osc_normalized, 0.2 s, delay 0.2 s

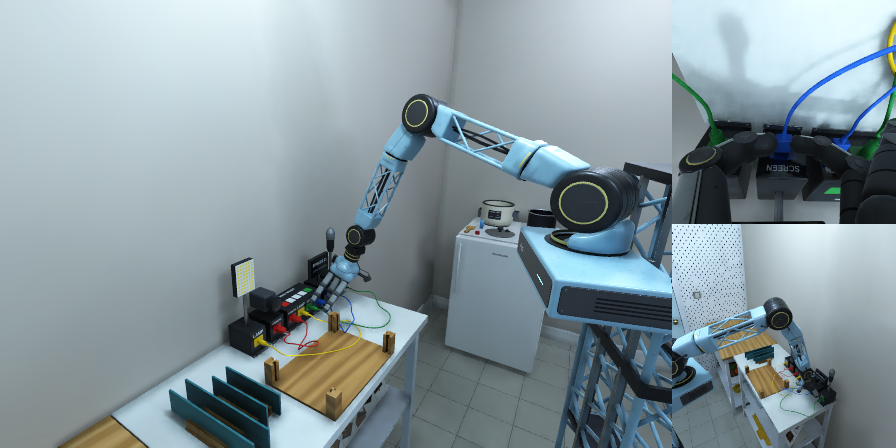R 751 -319 42, 37 -4 -93, 21 98 4, 14, tips 0 -20 157, 30 126 156, 0 18 159, -30 124 158. Camera 382 921 710, 27 -92 -28, -96 -29 1

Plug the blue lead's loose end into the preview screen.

[0.005, -0.005, 0.010, 0.000, 0.000, 0.000, 1.00, 0.000, 0.000, 0.000, 0.000, 0.000, 0.000, 0.000, 0.000, 0.000, 0.000, 0.000, 0.000]
